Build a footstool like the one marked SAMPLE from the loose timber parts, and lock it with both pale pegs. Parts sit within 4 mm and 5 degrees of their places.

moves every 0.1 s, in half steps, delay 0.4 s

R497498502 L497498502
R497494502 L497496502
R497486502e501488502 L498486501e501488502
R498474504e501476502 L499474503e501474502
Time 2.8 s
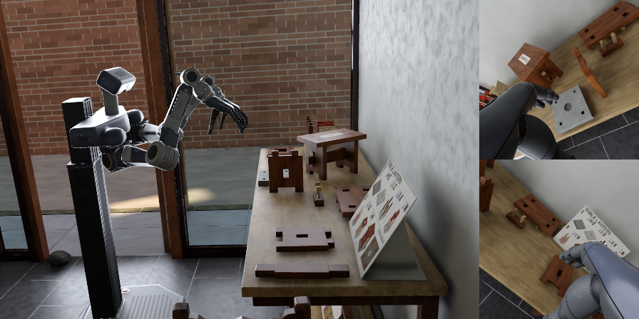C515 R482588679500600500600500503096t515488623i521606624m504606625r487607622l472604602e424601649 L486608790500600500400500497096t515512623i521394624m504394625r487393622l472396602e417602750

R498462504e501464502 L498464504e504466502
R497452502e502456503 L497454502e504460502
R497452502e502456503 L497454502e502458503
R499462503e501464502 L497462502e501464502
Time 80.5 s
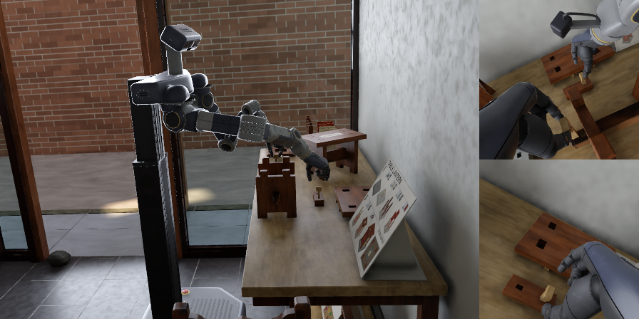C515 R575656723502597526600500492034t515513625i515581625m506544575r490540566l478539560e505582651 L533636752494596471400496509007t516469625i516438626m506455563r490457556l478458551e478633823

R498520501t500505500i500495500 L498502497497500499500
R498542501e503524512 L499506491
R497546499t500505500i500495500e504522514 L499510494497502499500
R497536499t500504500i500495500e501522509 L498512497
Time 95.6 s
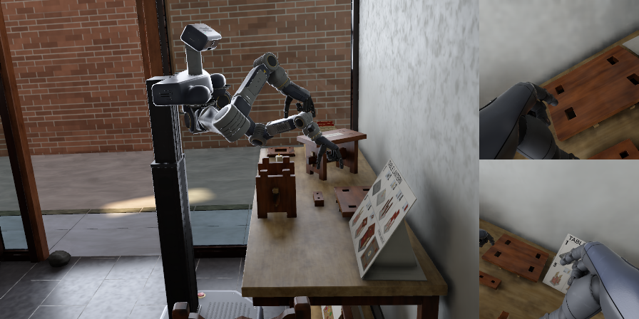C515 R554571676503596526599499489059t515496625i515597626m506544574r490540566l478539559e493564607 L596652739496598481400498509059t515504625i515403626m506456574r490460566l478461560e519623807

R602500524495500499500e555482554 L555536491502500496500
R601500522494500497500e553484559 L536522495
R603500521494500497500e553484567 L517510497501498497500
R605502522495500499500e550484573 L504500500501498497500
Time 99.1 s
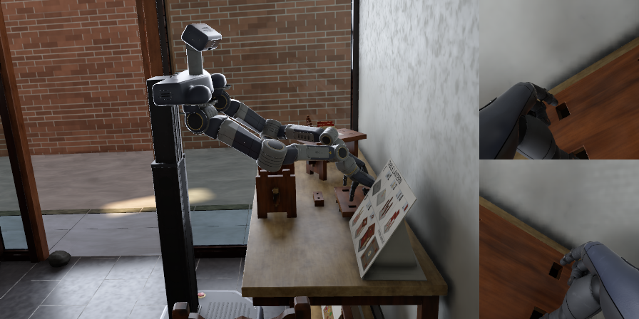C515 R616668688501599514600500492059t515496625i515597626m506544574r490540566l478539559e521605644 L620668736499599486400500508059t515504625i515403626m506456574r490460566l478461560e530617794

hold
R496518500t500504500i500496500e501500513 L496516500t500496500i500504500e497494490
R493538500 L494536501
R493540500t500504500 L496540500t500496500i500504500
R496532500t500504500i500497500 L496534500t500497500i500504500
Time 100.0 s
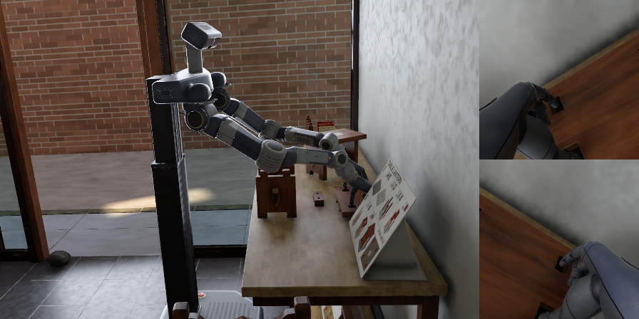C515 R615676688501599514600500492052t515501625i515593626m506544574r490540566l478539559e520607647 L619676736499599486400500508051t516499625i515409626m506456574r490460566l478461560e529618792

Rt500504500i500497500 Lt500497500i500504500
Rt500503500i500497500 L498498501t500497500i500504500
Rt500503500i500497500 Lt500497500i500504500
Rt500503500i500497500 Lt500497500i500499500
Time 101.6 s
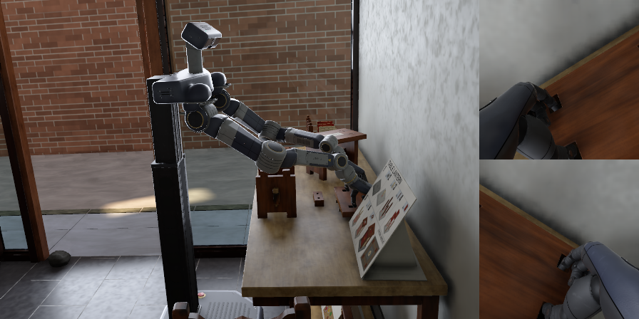C515 R615677689501599514600500492033t515515624i515581625m506544571r490540563l479539557e520607647 L619677736499599486400500508035t516486624i516418625m507456573r490460565l479461558e529618791

R467404503t504543484i504450482m500500497r500501497l500501498e495468459 L470402504m500500497r500500497l500500498e504484530
R460400503e494464457 L461396504m500500497l500500498e505482532
R457404502m500500497l500501498e495466464 L459402505500500500500t505456484m500500497r500499497l500500498e504482527
R458406504e494466469 L462406506e506480522
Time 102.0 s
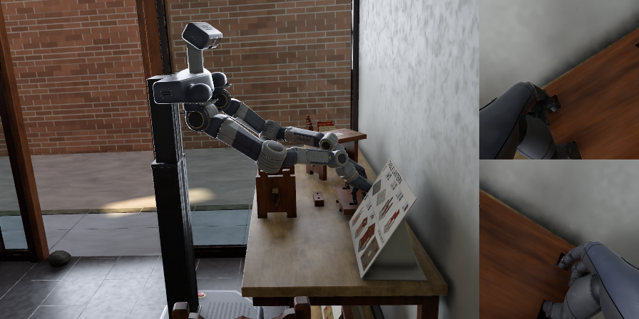C515 R615670689501599514600500491032t515517624i517584625m506544567r490540560l479539554e519605642 L618671736499599486400500508033t515484624i513418625m507456569r490460561l479460555e529617794

R460406503m500501498r500501499l500501499e496464473 L462404506m500499498l500499498e508476518
R460406503e498464476 L459404505e512474516
R457406502e498462480 L457402506r500499499l500499499e515470514
R451408503r499501499e496462481 L453404507e514468513
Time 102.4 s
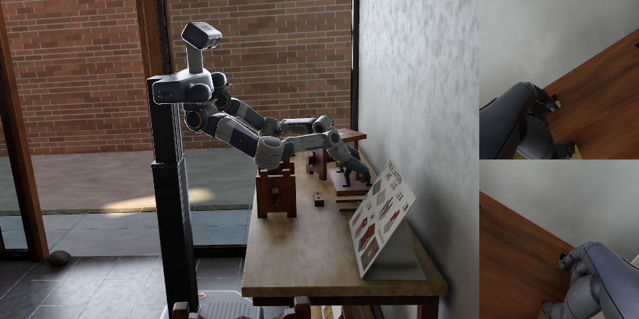C515 R606649689502599514600499491032t515517624i516583625m506544564r490541557l478540552e517597633 L610650736499599486400500509032t514484624i513417625m507456565r490460558l479460553e529614802

R445414504e493464481 L447410508e512470512
R431428505e490472478 L433426509m500500499r499498499l500499500e504482514
R418446506e483480475 L419442508e497492515
R409466507e478490474 L408462510e489504518
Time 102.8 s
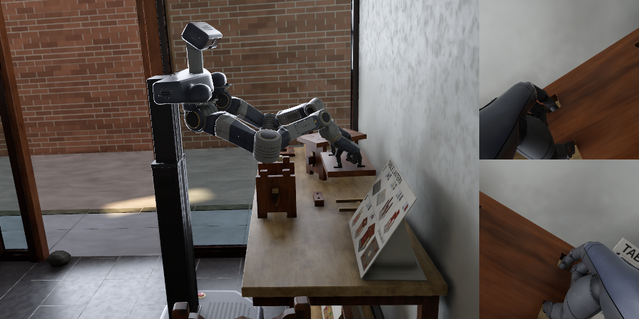C515 R598629690502599514600500492032t515517624i516583625m506545563r490541557l478541551e516589627 L601630737499599486400500509033t514484624i513417625m507455563r490459556l478459551e531609805

R403484508e474500476 L402480511e484514516
R398496508e475506477 L400496512e480520517
R400502507e475510480 L400502512e478524513
R401510509e477512484 L402508511e477526511
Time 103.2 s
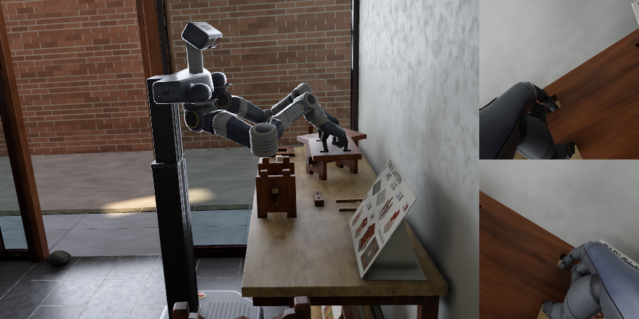C515 R582616691502599514600499491032t515517624i516583625m506545563r490542556l478541551e511585621 L586616738499599486400501509033t514484624i513417625m507455562r490457556l478458551e530607809

R403516508e479514487 L404514510e477514520
R407520508e481516490 L407520511t504456484e483490538
R414522508e484516493 L414522511e489470545
R432518507e491512496 L433518509e497466539
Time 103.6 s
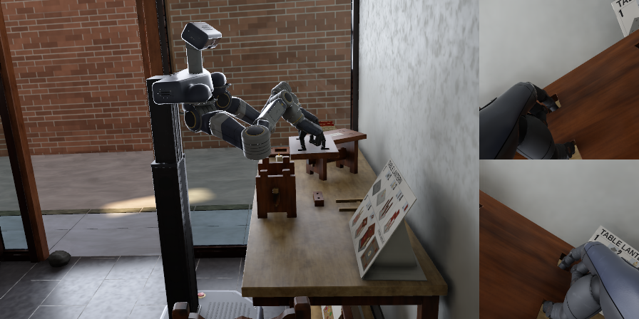C515 R560616693502599514600499491032t515517624i516583625m506545563r490542556l478541551e505587616 L564616740499599486400501509033t514484624i513417625m507455562r490457556l478458551e524613812

R454510504e495508499 L453510507e503470526
R475504501e500504500 L477504504e503482512
Le502496503
hold
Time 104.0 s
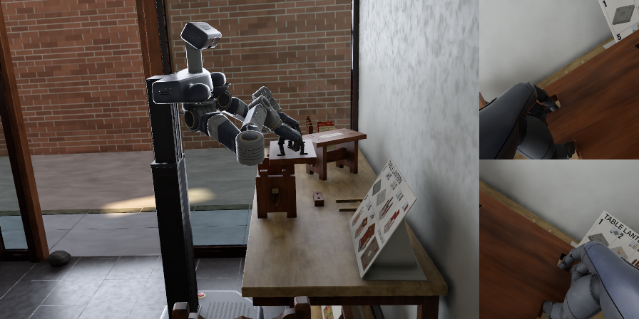C515 R541621695502599514600499492032t515517624i516583625m506545563r490542556l478541551e501591614 L545621742499599486400501509033t514484624i513417625m507455562r490457556l478458551e521609820

L499496503
B499500500
B492500500
B478499500
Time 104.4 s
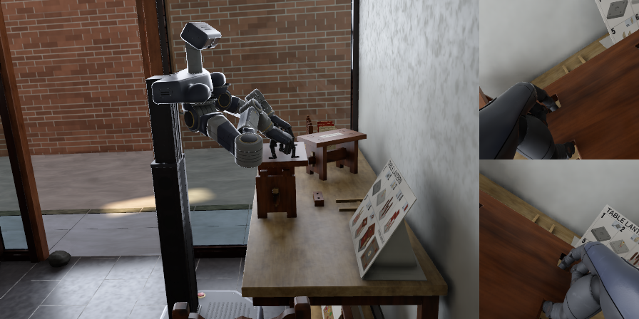C515 R536622695501599514600500492032t516517624i516583625m506545563r490542556l478541551e501591614 L540622742499599486400500509033t514484624i513417625m507455562r490457556l478458551e521607822

B463499500
B452499500
B446499500
B447498500
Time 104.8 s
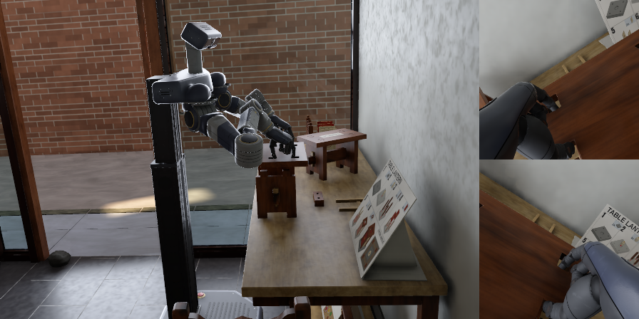C515 R535623695501599514600501492032t516517624i516583625m506545563r490542556l478541551e497591615 L539623743498599486400499509033t514484624i513417625m507455562r490457556l478458551e517607822

L505498501 B454498500
B465499500
B479500500
Lt503456484i508549483
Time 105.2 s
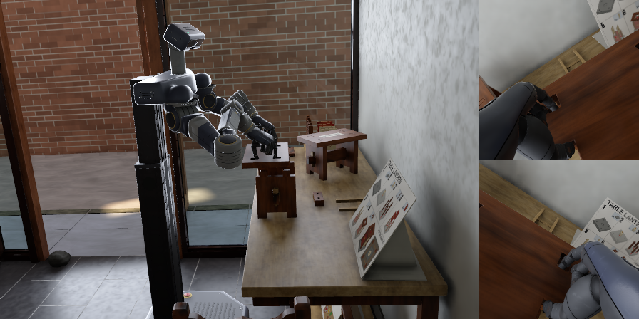C515 R511622697502599514600500492032t516517624i516583625m506545563r490542556l478541551e474591617 L515622745499599486400500509033t514484624i513417625m507455562r490457556l478458551e494607824

hold
hold
hold
hold
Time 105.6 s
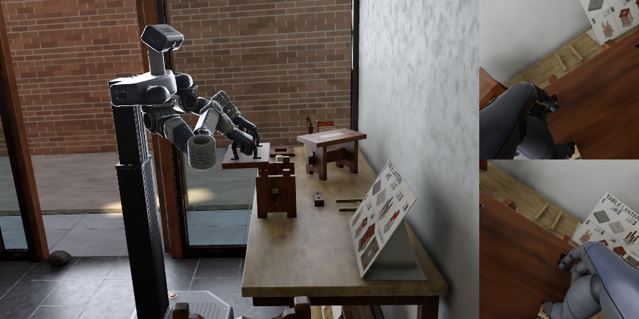C515 R498622698502599514600500492032t516517624i516583625m506545563r490542556l478541551e464591618 L502622745499599486400500509033t514484624i513417625m507455562r490457556l478458551e484607825

hold
hold
hold
hold
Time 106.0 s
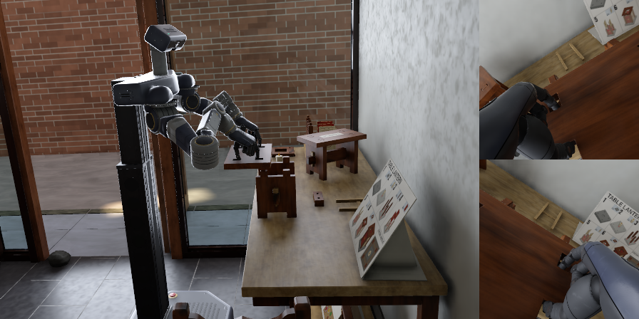C515 R500623698501599514600500491032t516516624i515583625m506545563r490542556l478541551e464591618 L504623746499599486400500508033t515483624i516417625m507455562r490457556l478458551e485607825

hold
R518496499 L518496499500500500500
R544496495 L545498497
R570498494 L570500494
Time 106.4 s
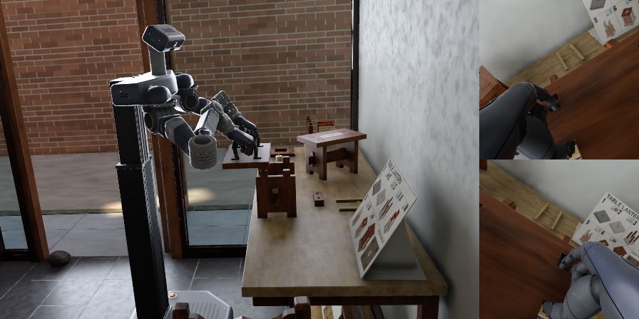C515 R499622698501599514600500492032t516516624i515583625m506545563r490542556l478541551e464591618 L504622746499599486400500508033t515483624i516417625m507455562r490457556l478458551e484607825

R587500494500500500500e514492508 L587500494e507490500
R588500493e518490511 L591500493e511486498
R581500492500502500500e519494512 L582500494498502501500e513488495
R553510495e512502509 L553510495e504500495
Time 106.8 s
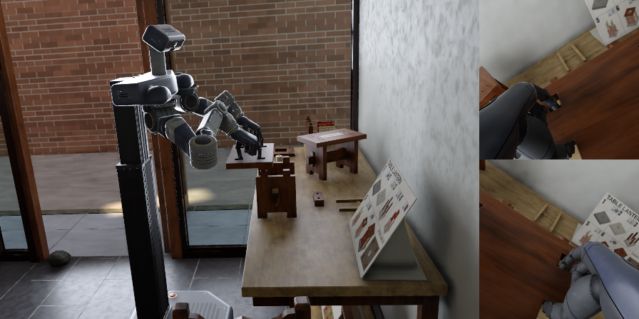C515 R506622698501599514600500492032t516516624i515583625m506545563r490542556l478541551e465592618 L511623745499599486400500507033t514484624i516417625m507455562r490457556l478458551e485607824

R520518498e502510503 L522518499t504456484e496510500
R502512499e498510501 L503512501e492508502
Re498504501 L497502499e498504501
hold
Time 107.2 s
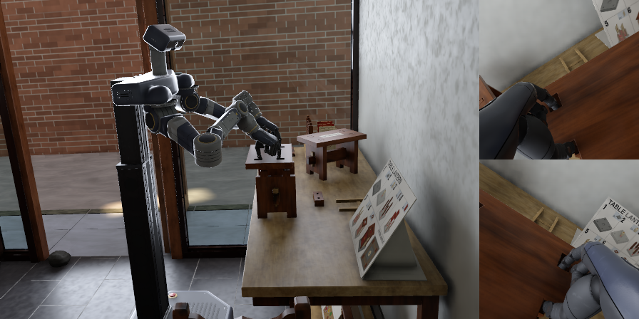C515 R526624696500599514600502491032t515516624i516583625m506545563r490542556l478541551e468591621 L530624743497599486400498508033t514483624i516417625m507455562r490457556l478458551e487605823

hold
R498500501501498497500 L498498501501502497500
R498504501 L496502500
R497508499 L493508500
